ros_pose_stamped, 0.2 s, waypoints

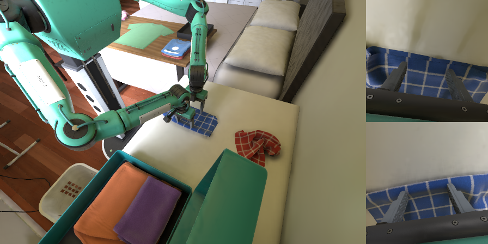R 543 -29 788, 1 12 -99, -100 7 0, 72. L 545 85 787, -1 -10 -99, 100 -6 -1, 71. Base. Camera 809 -469 1450, -33 52 -79, 88 46 -6
right_pose: {position: {x: 0.5434, y: -0.0293, z: 0.7882}, orientation: {x: -0.679, y: 0.731, z: 0.040, w: 0.043}}
right_gripper: {position: 0.0720}
left_pose: {position: {x: 0.5454, y: 0.0848, z: 0.7867}, orientation: {x: 0.728, y: 0.683, z: -0.041, w: 0.033}}
left_gripper: {position: 0.0712}
base: {forward: 0.0000, left: 0.0000, turn_left: 0.000}

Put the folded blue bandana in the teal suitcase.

right_pose: {position: {x: 0.5429, y: -0.0294, z: 0.7759}, orientation: {x: -0.679, y: 0.732, z: 0.040, w: 0.044}}
left_pose: {position: {x: 0.5447, y: 0.0849, z: 0.7743}, orientation: {x: 0.728, y: 0.683, z: -0.040, w: 0.034}}
